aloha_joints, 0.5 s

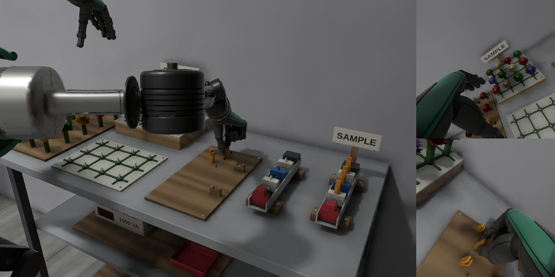R joints 102 67 -110 90 67 -43 41, 595 -380 41, 0 0 -100, 100 -9 0, 0, tips 15 36 125, 16 57 126, 6 43 74, -10 40 66, -21 39 60. L joints 118 15 -78 92 74 -98 75, 494 -55 335, 0 0 -100, -100 0 0, 96, tips 15 12 123, 21 -106 124, 4 -106 125, -13 -107 122, -28 -104 102. Torso joints 232. Base. Camera -249 -764 514, 80 41 -43, 46 -89 -1
[2.060, 0.257, -1.369, 1.608, 1.288, -1.702, 1.304, 1.00, 0.015, 0.012, 0.123, 0.021, -0.106, 0.124, 0.004, -0.106, 0.125, -0.013, -0.107, 0.122, -0.028, -0.104, 0.102, 1.775, 1.175, -1.917, 1.577, 1.173, -0.745, 0.719, 0.00, 0.015, 0.036, 0.125, 0.016, 0.057, 0.126, 0.006, 0.043, 0.074, -0.010, 0.040, 0.066, -0.021, 0.039, 0.060, 0.232, 0.000, 0.000, 0.000]

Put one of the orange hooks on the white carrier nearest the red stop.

[2.060, 0.257, -1.369, 1.609, 1.288, -1.702, 1.305, 1.00, 0.015, 0.012, 0.123, 0.021, -0.106, 0.124, 0.004, -0.106, 0.125, -0.013, -0.107, 0.122, -0.028, -0.104, 0.102, 1.798, 1.198, -1.903, 1.606, 1.157, -0.797, 0.759, 0.00, 0.017, 0.050, 0.119, 0.019, 0.043, 0.121, 0.006, 0.044, 0.069, -0.010, 0.040, 0.061, -0.021, 0.040, 0.055, 0.232, 0.000, 0.000, 0.000]
